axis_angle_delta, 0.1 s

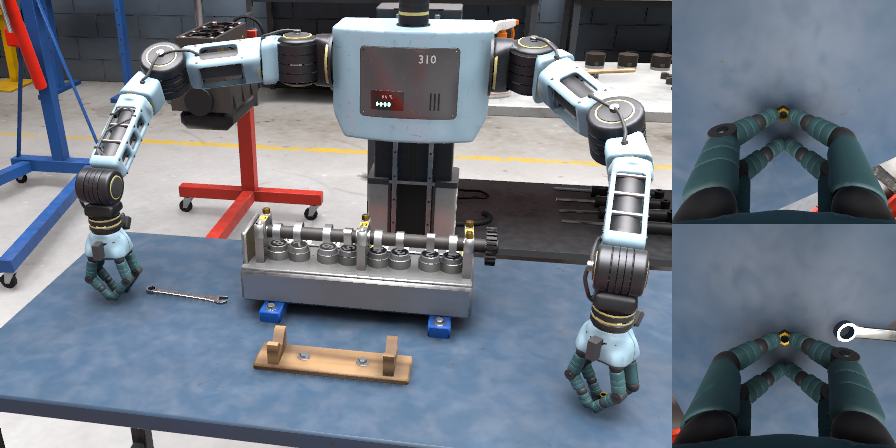R 404 -541 814, 0 0 -100, -3 100 0, 7, tips 19 -11 130, 19 13 130, -19 6 128, -19 -5 128. L 587 348 814, 1 0 -100, 61 79 0, 8, tips 18 11 130, 19 -13 130, -19 -6 128, -19 7 129. Base. Camera 1542 127 1516, -89 -17 -41, -19 98 -1

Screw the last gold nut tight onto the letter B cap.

right position: 0.0 0.0 0.4; rotation: -0.80 -0.59 0.10 0.1; gripper: 0.0; thumb: 0.0 1.4 -0.6; index: 0.0 -2.2 -1.1; middle: 0.0 -1.5 -0.8; ring: 0.0 1.5 -0.8
left position: 0.0 0.0 0.2; rotation: -0.96 -0.28 -0.02 0.4; gripper: 0.0; thumb: 0.0 -1.3 -0.6; index: 0.0 2.2 -1.1; middle: 0.0 1.6 -0.9; ring: 0.0 -1.6 -0.9
base: 0.0 0.0 0.0
